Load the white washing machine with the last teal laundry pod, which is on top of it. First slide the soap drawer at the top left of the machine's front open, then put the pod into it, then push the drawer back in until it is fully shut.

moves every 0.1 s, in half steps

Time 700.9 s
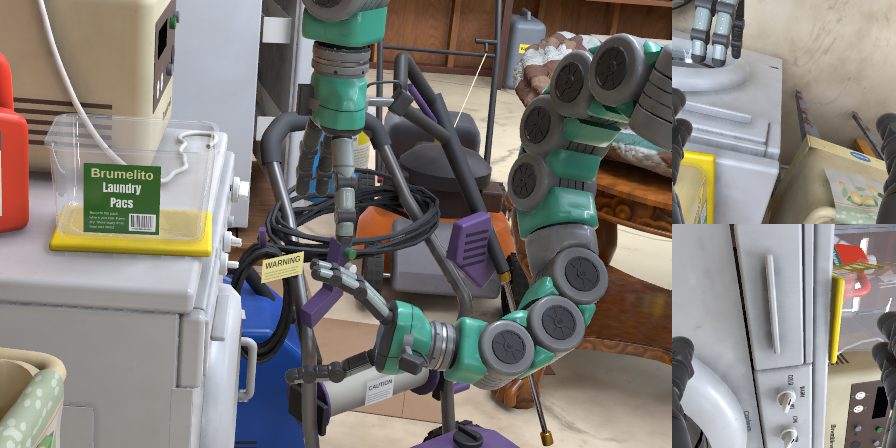C519 R503639555401486491514401501126t500426646i512571647m488571647e580604605 L504593532500600500525500403126t500575645i512426646m488426646e557506502

Rt500498500i500503500m500503500
hold
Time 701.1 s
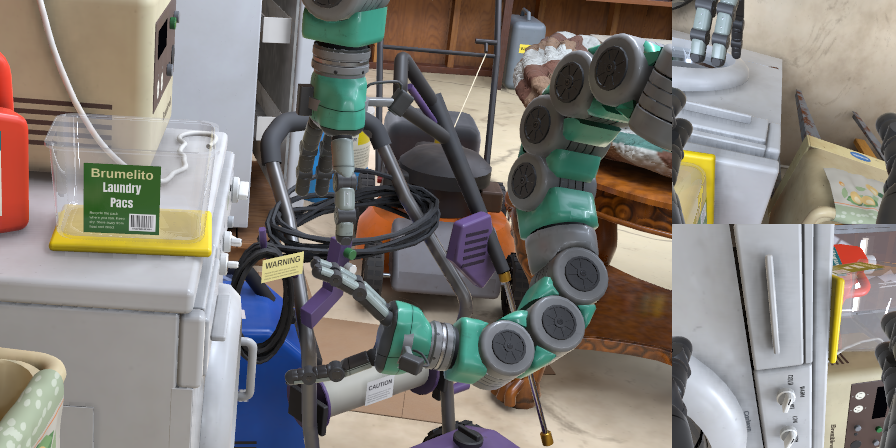C519 R503639555401486491514401501126t500425646i512574647m488574647e580605605 L504593532500600500525500403126t500575645i512426646m488426646e557506502

hold
hold
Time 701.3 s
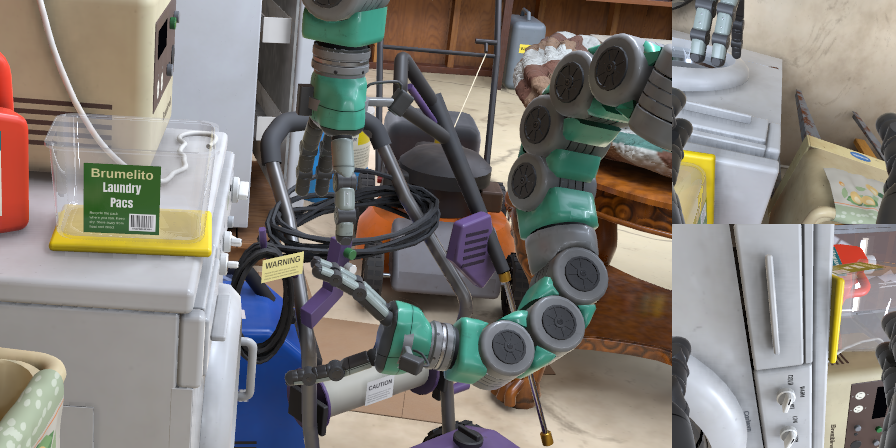C519 R503639555401486491514401501126t500424646i512574647m488574647e580605605 L504593532500600500525500403126t500575645i512426646m488426646e557506502

hold
hold
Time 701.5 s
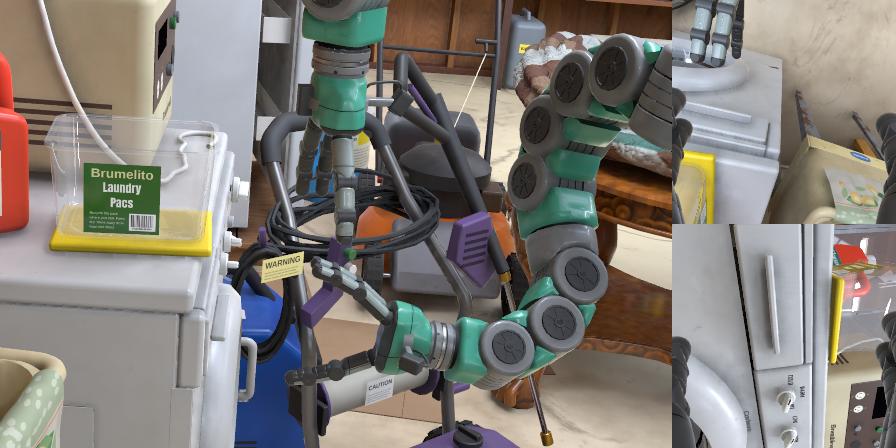C519 R503639555401486491514401501126t500424646i512574647m488574647e580605605 L504593532500600500525500403126t500575645i512426646m488426646e557506502

hold
hold
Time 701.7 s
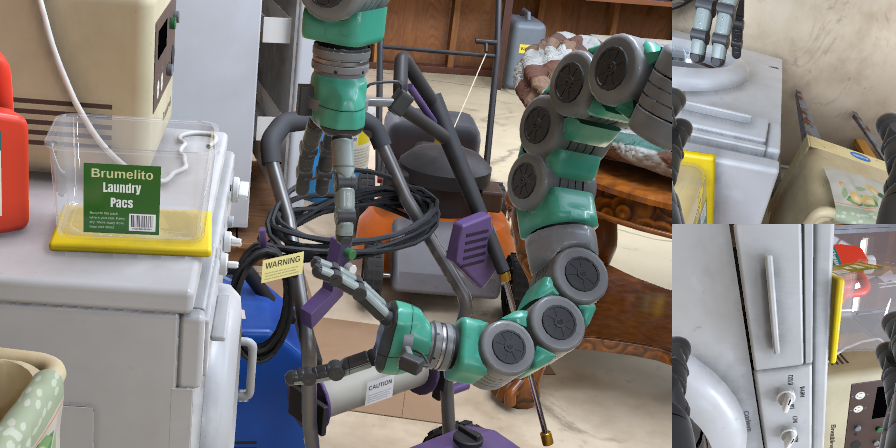C519 R503639555401486491514401501126t500424646i512574647m488574647e580605605 L504593532500600500525500403126t500575645i512426646m488426646e557506502

done
